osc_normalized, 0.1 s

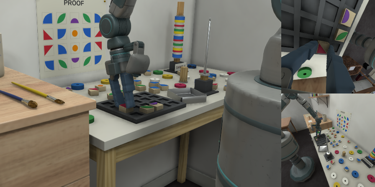R 507 -39 41, -29 4 -96, -95 14 29, 31. Base. Camera -76 704 348, 56 -78 -28, -80 -60 4

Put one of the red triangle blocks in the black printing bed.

[0.000, 0.000, 0.000, 0.000, 0.000, 0.000, 0.52, 0.000, 0.000, 0.000]
